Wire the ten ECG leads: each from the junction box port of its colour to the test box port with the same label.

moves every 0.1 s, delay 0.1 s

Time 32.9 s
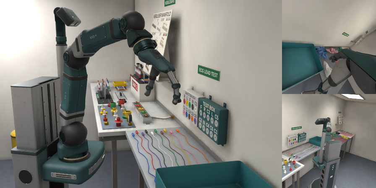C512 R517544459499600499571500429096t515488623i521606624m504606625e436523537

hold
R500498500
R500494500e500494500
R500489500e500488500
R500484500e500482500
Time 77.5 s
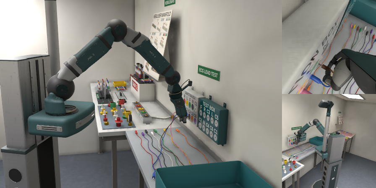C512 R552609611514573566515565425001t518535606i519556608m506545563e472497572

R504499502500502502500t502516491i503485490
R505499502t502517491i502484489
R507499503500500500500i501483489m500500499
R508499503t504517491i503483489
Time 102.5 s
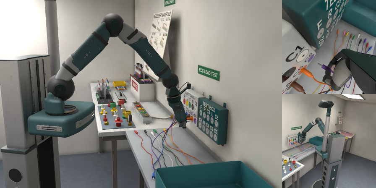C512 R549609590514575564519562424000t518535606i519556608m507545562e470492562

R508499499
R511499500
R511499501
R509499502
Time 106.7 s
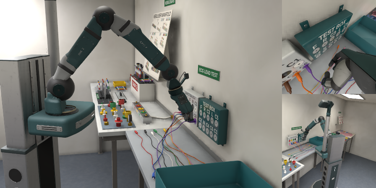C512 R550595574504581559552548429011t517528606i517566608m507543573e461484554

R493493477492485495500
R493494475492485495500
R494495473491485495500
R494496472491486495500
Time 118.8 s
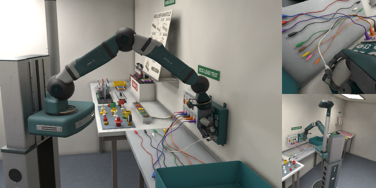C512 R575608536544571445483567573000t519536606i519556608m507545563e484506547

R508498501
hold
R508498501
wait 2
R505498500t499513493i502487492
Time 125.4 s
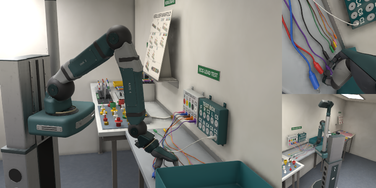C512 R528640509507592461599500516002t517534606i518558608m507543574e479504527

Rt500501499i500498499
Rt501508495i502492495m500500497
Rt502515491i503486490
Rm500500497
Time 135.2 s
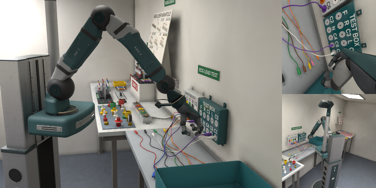C512 R552604524510589456590511542012t518528607i518566608m507543574e465488541

R499548494507511494500
R500550495505507496500
R500547497503504497500
R500537499501502498500
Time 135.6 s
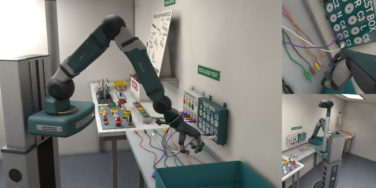C512 R552624522510592463595502530012t518528607i518566608m507543574e478499537

R499527500
R499514500
hold
hold
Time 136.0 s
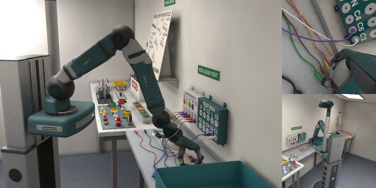C512 R552634522511592463596500529012t518528607i518566608m507543574e482504536

hold
R499500508501499500500
R498501515501498500500
R497508515
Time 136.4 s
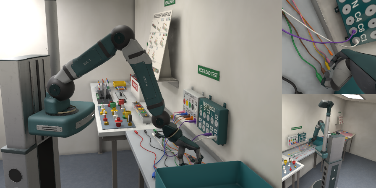C512 R552634525511593464595500530012t518528607i518566608m507543574e482504538

R498516511500498500500
R499517506
R500513502
R500507498
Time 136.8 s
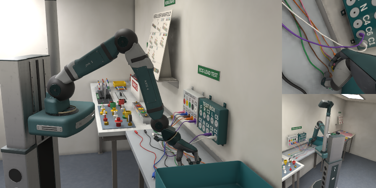C512 R551639527512593464595500532012t518528607i518566608m507543574e484507539

R501503495500501500500
R502502493
R502502493500502500500
R502501492
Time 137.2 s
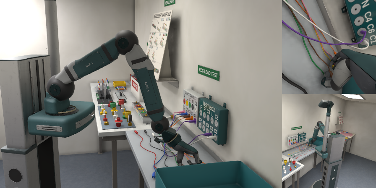C512 R552640526511593464595500530011t518529606i518566608m507543574e485509538

R502501492500501500500t499499501
R502502492500501500500
R502501493500502500500
R502501493
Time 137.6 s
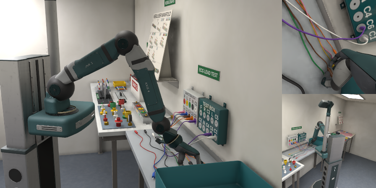C512 R552640522510593464596500528011t517529606i518566608m507543574e485509536

R502502493500501500500
R501501495
Rt500499502
hold
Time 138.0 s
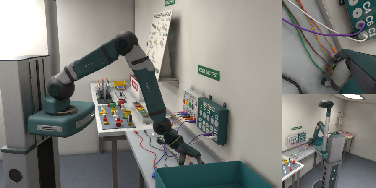C512 R553640521510593464596500527011t517529606i518566608m507543574e485510535

Rt500498502
hold
hold
hold
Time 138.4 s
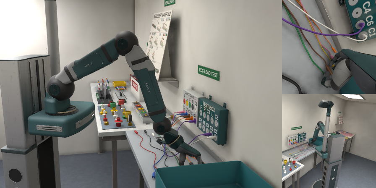C512 R553640521510593464596500527011t518529606i518566608m507543574e485509535

R500503499t500502501i500496500
Rt500504500i500495500
Rt500504500i500495500
Ri501495500
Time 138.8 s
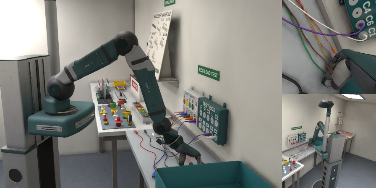C512 R553640520510593464596500527007t517531606i518562608m507543574e485510535

R501503500i501495500
R501501499t501502500i501495500
R501492495501501501500t501498500i501495500
R502480490502503503500t501499500i500499500
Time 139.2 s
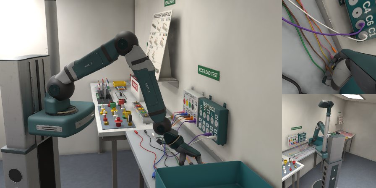C512 R553639520509593464596501526003t518532606i519556608m507543574e485509535

R505469480503505506500t501507497i501494496m500500498
R506463473503506510500t501515493i502488492m500500497
R506459476501501513500t502519490i503484489m500500497
R504456485498494513500m500500497
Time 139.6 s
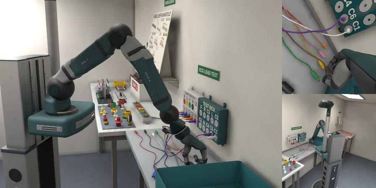C512 R555624511495594467597513521001t518534606i519555608m507543572e478501533

R500460497495489510500t502519489i503483488m500500497
R498467507494485507500m500500497
R497472512494483505500m500500497
R497476515494483504500m500500497
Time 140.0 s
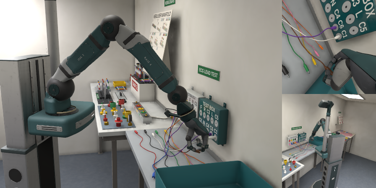C512 R554609512492590457589526539000t518534606i519555608m507543568e471493535

R496479517494483504500
R495481517494483504500m500500497
R495482517494483503500
R495484518494483503500
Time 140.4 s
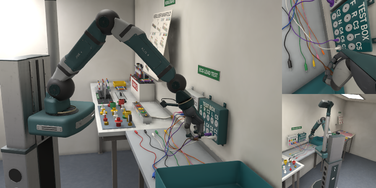C512 R553600519500585448575535556000t518534606i519555608m507544564e466488540

R494486518494483503500t502518489m500501498
R494487518494483504500
R494488517494483504500
R494490517494483504500
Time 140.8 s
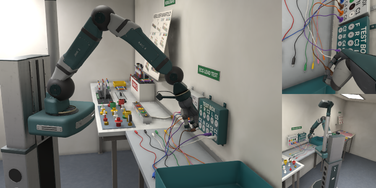C512 R550594526510580441556544570001t518534606i519555608m507544563e462485543

R493493517495483504500
R494494517495483505500
R495496516495483505500
R496498516495483505500
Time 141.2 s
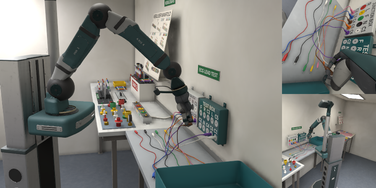C512 R548592532520577439537552577001t518534606i519555608m507544563e460483545

R497500516495483505500
R500501517496483506500
R504503517496483506500
R508506518496483505500
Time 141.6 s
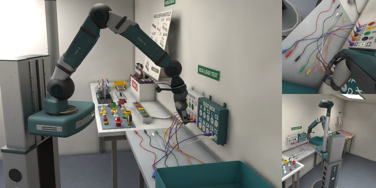C512 R548592540530574440509560579001t518534606i519555608m507544563e461484549

R513510519496483505500
R518516521497483505500
R521525521497486504500
R522531520498489503500
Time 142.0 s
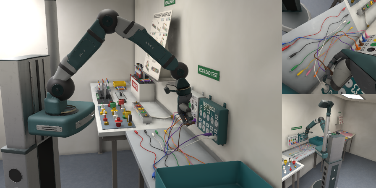C512 R555597548538574444488564576001t518534606i519555608m507544563e467488551

R517529514499493501500
R511523509500496500500
R505512505
R502504502
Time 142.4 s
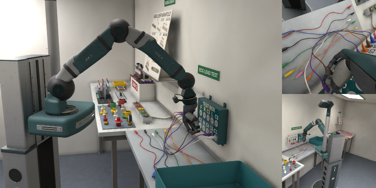C512 R561609553542574447480564574001t518534606i519555608m507544563e478498555

hold
hold
R505500500
R509501500
R510501500
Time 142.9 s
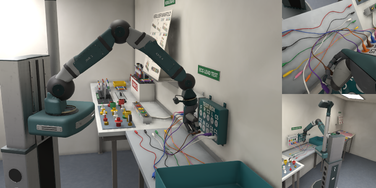C512 R563609554542574447480564574001t518534606i519555608m507544563e479500555

R507500500500500500500
R506499501
R505500501
R505500502500501499500
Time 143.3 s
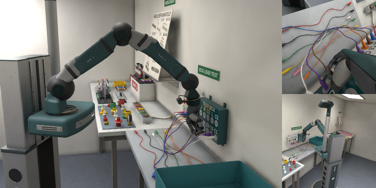C512 R566609554542574447480564574001t518534606i519555608m507544563e480501555

R504499503501502498500
R502499502501502499500
hold
hold
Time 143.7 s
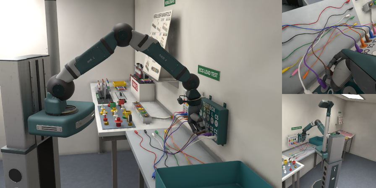C512 R567609554542574447483564575001t518534606i519555608m507544563e481502555

hold
R502498501500501499500
R503497502
R503497503500501499500
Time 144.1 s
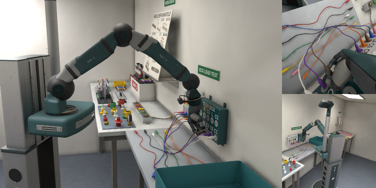C512 R567609554541574446483564575001t518534606i519555608m507544563e481502555

R503497503500501499500
R504497503
R504497502
hold
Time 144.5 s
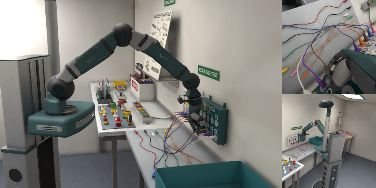C512 R568608555541574446485564575001t518535606i519556608m507544563e481502555

hold
hold
R501499501
hold
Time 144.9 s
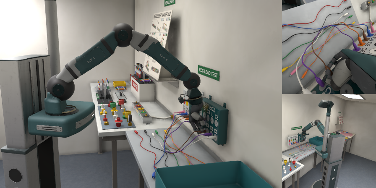C512 R568608555541574446485564575000t518535606i519556608m507544563e481502555

hold
R501499501
R502499501
R503499501
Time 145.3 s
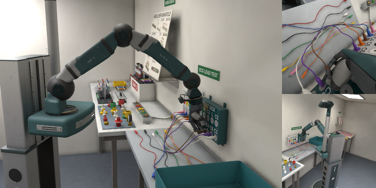C512 R568608556541574446485564575000t518535606i519555608m507544563e481502556

R505499501
R506499501t502517491i504482487m500501500
R506498501500500499500
R507498501
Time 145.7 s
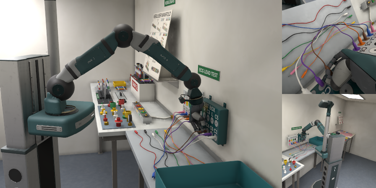C512 R569608556541574446484564575000t519535606i519555608m507545563e481503556

R507498501
R507498501
R508499501
hold
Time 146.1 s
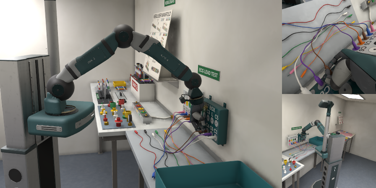C512 R570608556541573446485564575000t520535606i518556609m507545563e482503556

R505499500
R506499501
R507499501
hold
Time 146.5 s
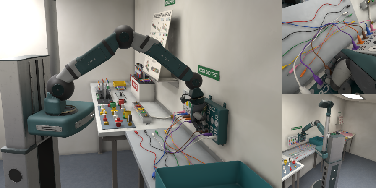C512 R571608556541574446484564575000t520535606i518556609m507545563e482504556

Rt500517489i504482487
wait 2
R504499500t500509495i502490494
R501498500t499500500i499500500
R495493502t500498500i499502500
R487486503501502499500t499495501i498504500
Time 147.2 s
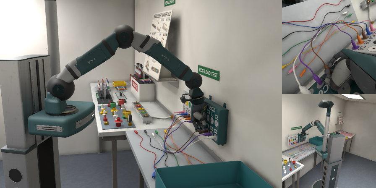C512 R570607556542573446485564576002t520535606i519558609m507545563e481502556

R479479500502506498500t499492501i498510498m500499503
R475476495503511497500t498495500i499508499m500499506
R477478489504514496500
R480483485505516495500m500500506
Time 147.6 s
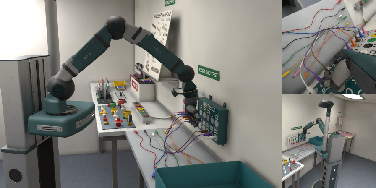C512 R561598554538574444499561579012t519528606i517566608m507544568e471492554

R482487483505517495500t499500500m500500505
R484490483505517495500m499499505
R484492483505516495500
R485493482505516495500
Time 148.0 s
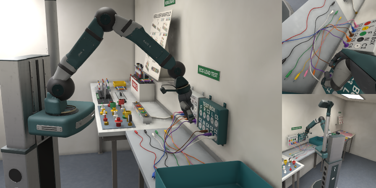C512 R553593547530575441523554581012t518528606i518566608m506543574e463485551

R485495482506517495500m500500501
R485496482506517495500
R485498482506516494500i500499500
R485499482506516494500
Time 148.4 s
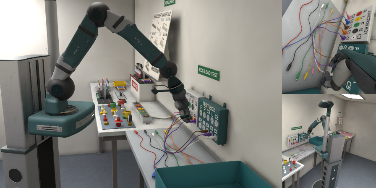C512 R546592540521578442547544576011t518528606i518566608m506543574e456481548

R485500482506516495500
R485502483506515495500
R486504483506515494500
R487506483506516494500
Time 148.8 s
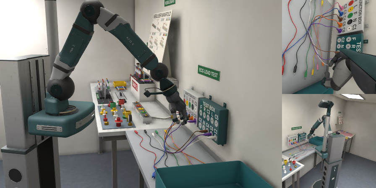C512 R541592534515582444565534568011t518528606i518565608m506543574e452479546

R487508483507516494500
R488510484507515493500
R489514485507515493500
R490518485507515493500
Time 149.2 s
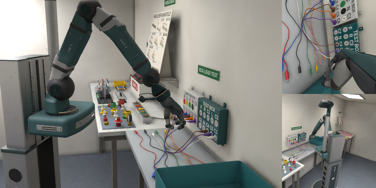C512 R535597527511586451584519551011t518528606i518565608m506543574e450478544

R492525486507515493500
R493532486507514493500
R495541488506512494500
R497548490506511494500
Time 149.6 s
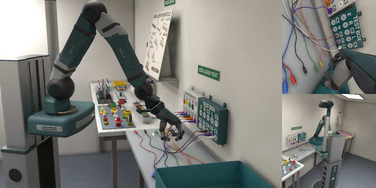C512 R532608522510590457593507536011t518528606i518565608m506543574e455481541

R499550494504507496500
R499546497502504497500
R499536498
R499526499
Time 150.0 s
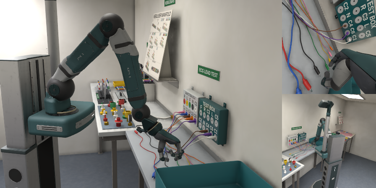C512 R532630520510591461596500527011t518528606i518565608m506543574e474496535

R500514500500500500500
hold
hold
hold
hold
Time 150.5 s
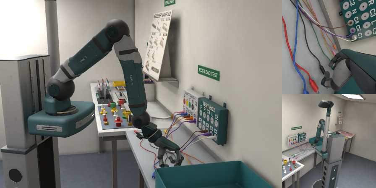C512 R532633520510591461596500527011t518528606i518565608m506543574e477499535

R501506500501501500500
R501511500502502500500
R501513500
R500512500
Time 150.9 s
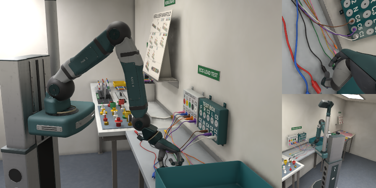C512 R532637520510592462597500525011t518528606i518565608m506543574e479502534

R499510500
R500508500
hold
hold
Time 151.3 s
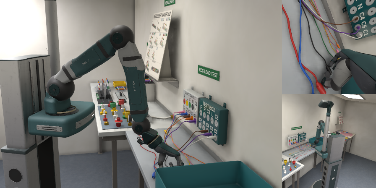C512 R532640520510592462597500525011t518528606i518565608m506543574e481504533

hold
Ri500501500
Rt500505500i500495500
hold
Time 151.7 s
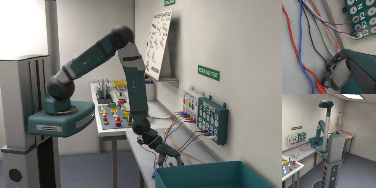C512 R532640520510592462597500525010t518529606i518565607m506543574e481504534

hold
Rt500502500i501495500
hold
Rt500502500i500496501
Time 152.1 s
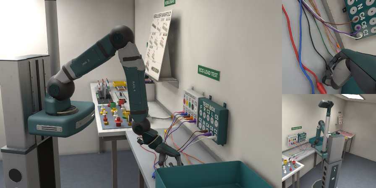C512 R532640520510592462597500525002t518533606i519558607m506543574e481504534

Rt500501500i500500501
Rt501504497i501495497m500500499
Rt501511493i502489493m500500497
Rt502516490i503484490
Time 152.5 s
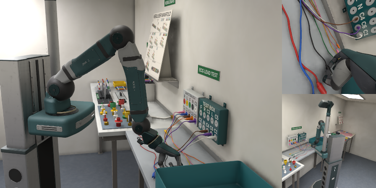C512 R532640520510592462597500525000t518535606i519557607m506543573e481504534

R500496500t501512493i502488493m500500497
R500486500499499501500t501508496i502492496m500500497
R500473501498497502500t501505498i499495497m500500497
R500460503496493504500m500500497
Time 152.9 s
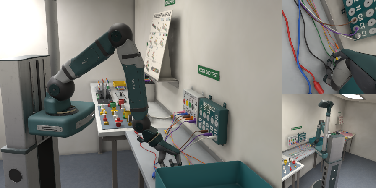C512 R532634520509592461596502527000t517535605i521556607m506543569e477499535

R499455504494490506500i499494496m500500497
R499455505493488508500t501506497m500500497
R499459506493486509500t501508496i501492495m500500497
R500462507492485508500t501510495i502490494m500500497
